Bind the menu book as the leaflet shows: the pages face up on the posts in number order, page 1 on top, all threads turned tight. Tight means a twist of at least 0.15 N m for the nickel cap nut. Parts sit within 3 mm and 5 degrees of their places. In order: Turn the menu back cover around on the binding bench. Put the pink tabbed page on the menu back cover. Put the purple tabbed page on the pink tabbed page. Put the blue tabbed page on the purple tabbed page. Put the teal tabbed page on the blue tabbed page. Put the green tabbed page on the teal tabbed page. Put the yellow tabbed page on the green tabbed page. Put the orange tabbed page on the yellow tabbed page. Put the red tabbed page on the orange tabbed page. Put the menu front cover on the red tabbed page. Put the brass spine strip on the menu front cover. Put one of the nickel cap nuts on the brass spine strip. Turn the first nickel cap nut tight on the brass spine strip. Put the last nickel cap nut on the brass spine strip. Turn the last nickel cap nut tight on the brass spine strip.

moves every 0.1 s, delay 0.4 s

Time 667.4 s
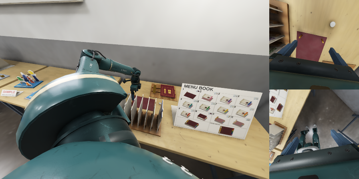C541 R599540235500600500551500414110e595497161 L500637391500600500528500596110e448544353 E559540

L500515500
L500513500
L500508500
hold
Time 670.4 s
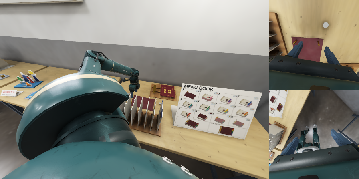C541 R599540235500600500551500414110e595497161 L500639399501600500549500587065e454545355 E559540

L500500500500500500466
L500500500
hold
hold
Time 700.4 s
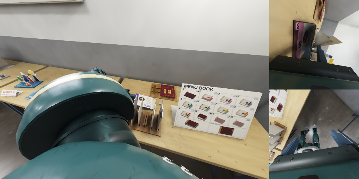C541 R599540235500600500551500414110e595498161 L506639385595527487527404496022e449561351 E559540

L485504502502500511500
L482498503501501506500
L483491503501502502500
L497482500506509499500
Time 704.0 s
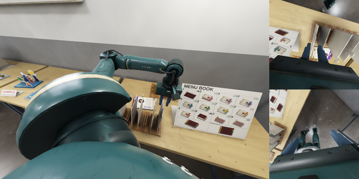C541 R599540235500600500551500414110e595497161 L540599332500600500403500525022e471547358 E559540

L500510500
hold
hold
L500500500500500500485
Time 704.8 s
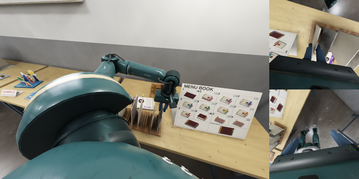C541 R599540235500600500551500414110e595497161 L540609332500600500403500525011e471550358 E559540

hold
L500489500
L500478500
L501469501498499499500
L501465502495496498500e492486501
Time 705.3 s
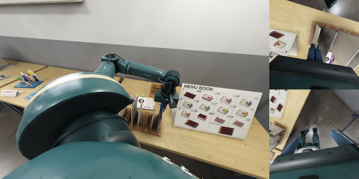C541 R599540235500600500551500414110e595497161 L540610332500600500403500525002e471550358 E559540

L504468504487490495500
L506475506478484493500
L508481509471480493500
L508485511467478493500
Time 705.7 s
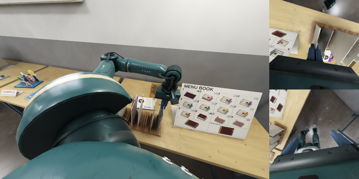C541 R599540235500600500551500414110e595497161 L541600332501600498403501524002e470546358 E559540

L507486514465477493500
L505486520465476492500
L501488530465475492500
L496493538466474492500
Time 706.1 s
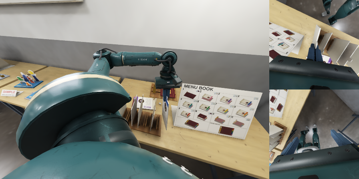C541 R599540235500600500551500414110e595497161 L543589335514593466401514497002e460545357 E559540

L490500546467474493500
L485508550466474495500
L480518549463475499500
L477527546461476503500
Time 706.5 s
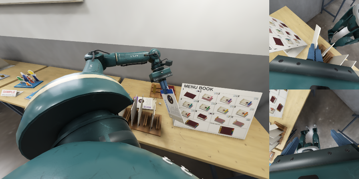C541 R599540235500600500551501414110e595497161 L545584343538567437409514460002e453546355 E559540

L475534539459478507500
L473538532457479510500e511520500
L472541525456479513500
L470542520455478517500
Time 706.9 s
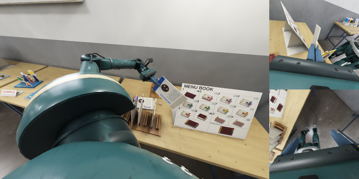C541 R599540235500600500551501414110e595497161 L537589366571525434436484425002e449551353 E559540

L468546515455478520500
L466547511457478522500
L468546507463480522500
L471542503470483520500
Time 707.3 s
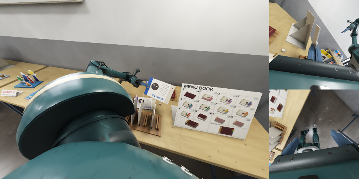C541 R599540235500600500551501414110e595497160 L525605380588501453467431436002e451559352 E559540

L481532500481489514500
L492521500491495507500
L499511500
L500503500
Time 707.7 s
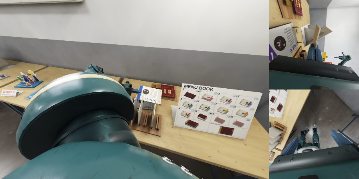C541 R599540235500600500551501414110e595497161 L511625385597511480507402484002e446560350 E559540

L500499500500500500500
L500499499
hold
L500500500
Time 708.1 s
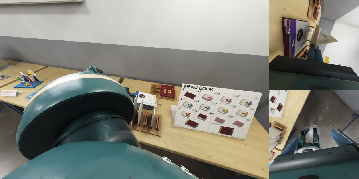C541 R599540235500600500551500414110e595497161 L507633385597518486517402497002e447562350 E559540

L500501501
L500502501
L500504500
L500504500
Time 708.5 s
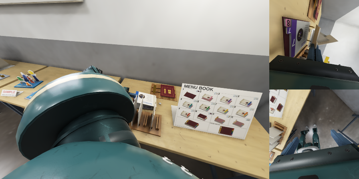C541 R599540235500600500551500414110e595497161 L507632384597518486518402498002e446562350 E559540

L500504501
L500505501
L500506500
L500506499
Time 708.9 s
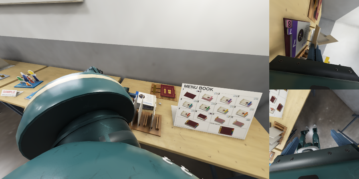C541 R599540235500600500551500414110e595497161 L507634385597518485518402497002e447563350 E559540

L500506499
L500506500
hold
hold
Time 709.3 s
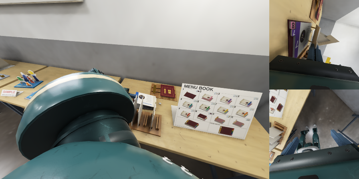C541 R599540235500600500551500414110e595497161 L507636385597518486518402497002e449566349 E559540

L500500500
hold
L500500500500500500510
L500500500500500500508
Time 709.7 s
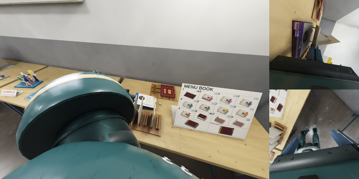C541 R599540235500600500551500414110e595497161 L507638385597518486518402497002e449568349 E559540

L500500500500500501513
L499501501501500504500
L497502501502500508508
L496504501502500513500
L495506501502500518506
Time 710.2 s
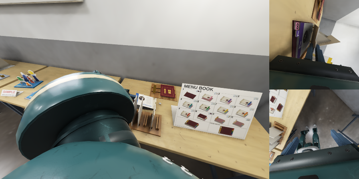C541 R599540235500600500551500414110e595497161 L507638385597518486518402497013e449567349 E559540

L494507501503500519500
L493507501503500518500
L490506501502500516500
L486504502502500512500
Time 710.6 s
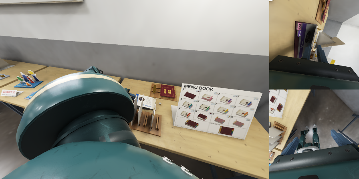C541 R599540235500600500551500414110e595497161 L505640385592536487536407495027e446559350 E559540

L482499502501500506500
L480491503501502502503
L485477501502507501500
L491463499505515499500
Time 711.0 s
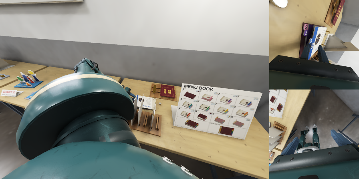C541 R599540235500600500551500414110e595497161 L501642386582556488556417492027e442551350 E559540

L498450494510525497500
L499444490513534496500
L498444485516539493500
L496447481518541491496
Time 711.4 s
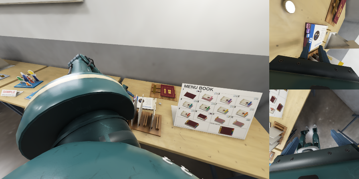C541 R599540235500600500551500414110e595497161 L495633386579558482556419482030e438545348 E559540

L495450477520542489500
L494454475521543487500e490491493
L493459474523544486500e488494491
L493465473524544485500e487492489
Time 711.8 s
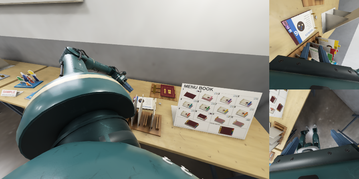C541 R599540235500600500551500414110e595497161 L494610380567559456528425440030e433538346 E559540

L491472473525544486500
L490479475527544486500
L487487477527543488497
L485493479527542490500
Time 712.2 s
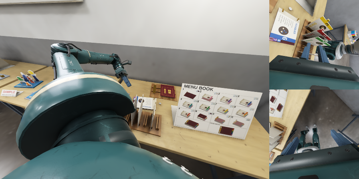C541 R599540235500600500551500414110e595497161 L491592369545567441468450419026e428533342 E559540

L482501482527541492500
L479507485527540494500
L474514486528540497500
L471519487528538499500e477490464
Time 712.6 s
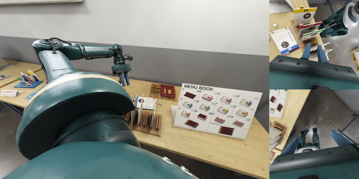C541 R599540235500600500551500414110e595497161 L486586359521584450417489446023e422528335 E559540

L473520489525533501500
L479518491520525502500
L489511495512514501500
L496503498504505500500
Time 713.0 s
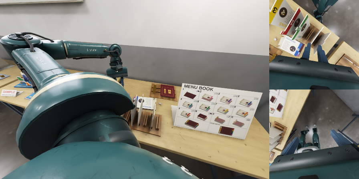C541 R599540235500600500551500414110e595497161 L475591353504598481400505501023e412523322 E559540

hold
hold
hold
L500508501500500501500
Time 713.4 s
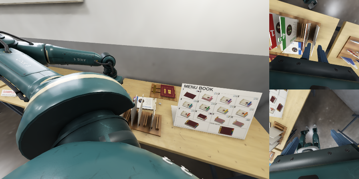C541 R599540235500600500551500414110e595497161 L469596351501600500403500526023e408521313 E559540

L499516502500500501495
L499521502
L499522501500500501492
L499521500
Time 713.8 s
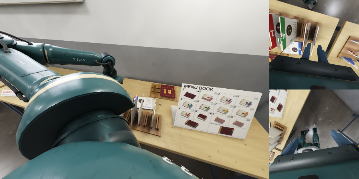C541 R599540235500600500551500414110e595497161 L469597351500600500403500526023e408521314 E559540

L500517500
L500509500e499506502
L500503500e499504500
hold
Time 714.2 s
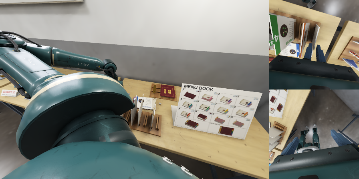C541 R599540235500600500551500414110e595497161 L469607351499600500403499526015e410521318 E559540

L500500500500500500485
hold
hold
hold
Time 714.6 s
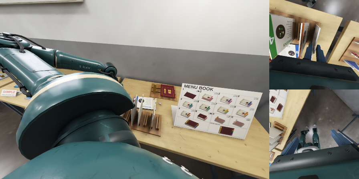C541 R599540235500600500551500414110e595497161 L469609351499600500403499526015e411522319 E559540

hold
hold
L500490500
L500480502
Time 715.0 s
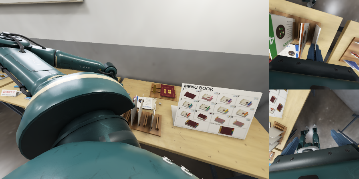C541 R599540235500600500551500414110e595497161 L469609351499600500403499526002e410522319 E559540

L502474508
L504473517
L508479532
L512487545
L515492553
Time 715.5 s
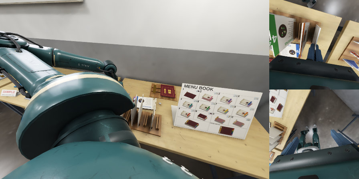C541 R599540235500600500551500414110e595497161 L469603352499600500403499526002e410521317 E559540

L516494554
L516496549500494499500
L516498543500486498500
L516501531498474496500
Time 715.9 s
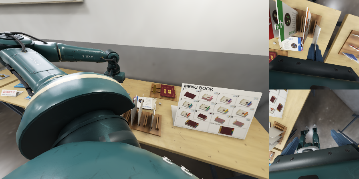C541 R599540235500600500551500414110e595497161 L473595367499600499403499526002e416525327 E559540

L516504519495463495500
L517506510490458493500
L518507506486457491500
L519508503482457490500
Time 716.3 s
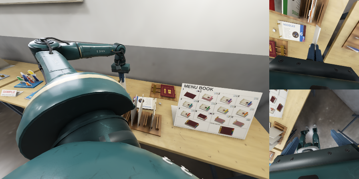C541 R599540235500600500551500414110e595497161 L480594387502600498401502512002e425531339 E559540

L520508501477458489500
L521507499472460489500
L522507498468461490500
L522508496464463491500
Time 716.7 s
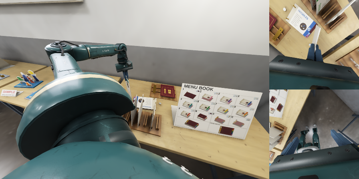C541 R599540235500600500551500414110e595497161 L487596391518598487413509452002e429534343 E559540

L521510496461464492500
L519513495459465493500
L517516494459467494500
L514520494459468495500
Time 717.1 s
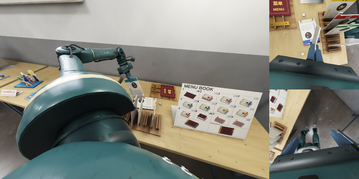C541 R599540235500600500551500414110e595497161 L496600390546582466456488411002e435539347 E559540

L511525495460468496500
L508531495461469497500
L505537495463470497500
L503540495467473496500e512521502
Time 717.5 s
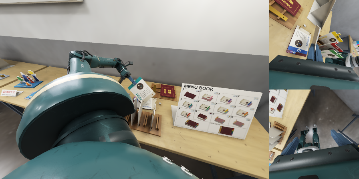C541 R599540235500600500551501414110e595497161 L504606388574551456497437422002e441546350 E559540

L501540495472477496500e512524500
L501530497483486497500
L499521498492493499500
L500508500
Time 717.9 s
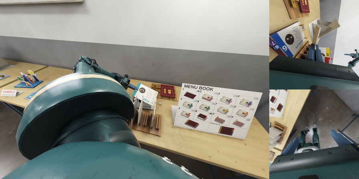C541 R599540235500600500551501414110e595497161 L507620386593526473518406472002e444554351 E559540

hold
L500499500500500500500
hold
L500500500
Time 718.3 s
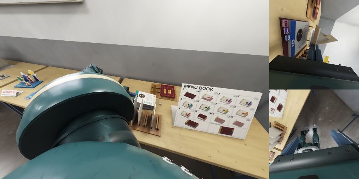C541 R599540235500600500551500414110e595497161 L507632385597518486518402497002e447561350 E559540

L500501500
L500503500
L501504501
L501504500
L500504500
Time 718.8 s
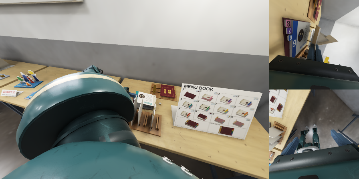C541 R599540235500600500551500414110e595497161 L507632385597518486518402497002e447562350 E559540

L500505500
L500506500
L500506500
L500506500
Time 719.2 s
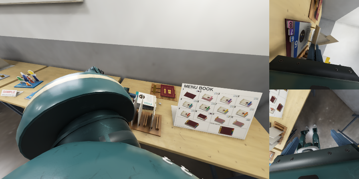C541 R599540235500600500551500414110e595497161 L507634385597518486518402497002e448563350 E559540

L500506500
hold
hold
hold
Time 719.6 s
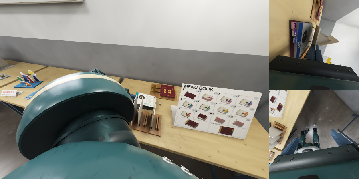C541 R599540235500600500551500414110e595497161 L507637385597518486518402497002e450566350 E559540

L500500500500500500510
L500500500500500501513
L499501500500500505500
L497502501501500509506
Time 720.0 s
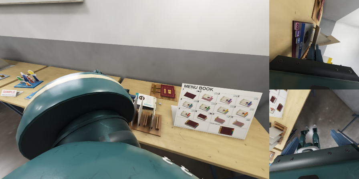C541 R599540235500600500551500414110e595497161 L507638385597518486518402497002e450567349 E559540

L496503501502500513500
L495505501503500517506
L494506501503500519500
L493506501503500519500
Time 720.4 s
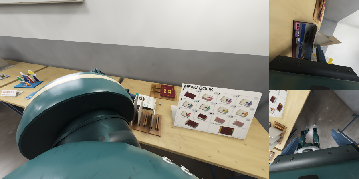C541 R599540235500600500551500414110e595497161 L506638385596525486524403497021e449564350 E559540

L489505502502500516500
L484503502501500511500
L481497502501501506500
L483488502501503502503
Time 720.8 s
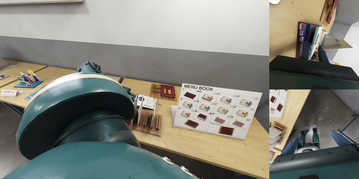C541 R599540235500600500551500414110e595497161 L504641385586549488549413493027e443553350 E559540

L494476500505510500500
L507467495509519500500
L519460491515530501500
L526456488520539501497
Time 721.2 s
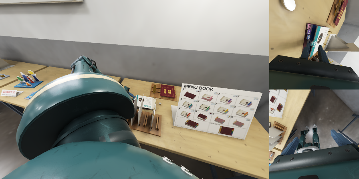C541 R599540235500600500551500414110e595497161 L497639386580558488558419491027e440548349 E559540

L525454488523543500500
L520455488524543499500
L514456488525543498500
L508458489526543497500
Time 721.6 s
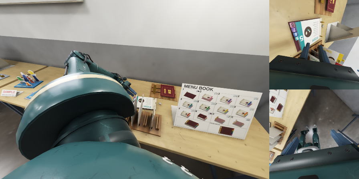C541 R599540235500600500551500414110e595497161 L504623383571564469546425452027e437543348 E559540

L502461489525543498500
L498465488524542498497
L495470487524542498500
L492475485523543498500
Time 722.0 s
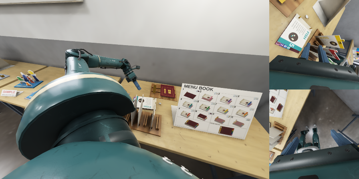C541 R599540235500600500551500414110e595497161 L510604378548577457500451413027e437541348 E559540

L490481481521543499500
L490487477520543499500
L490494472519543499500e488497493
L490501467518544500500
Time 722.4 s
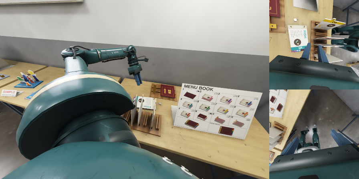C541 R599540235500600500551500414110e595497161 L508591372524590465444483419024e435539347 E559540

L490509462516544500500
L490516459514543501500
L489518461511537501500
L490516467508528501500
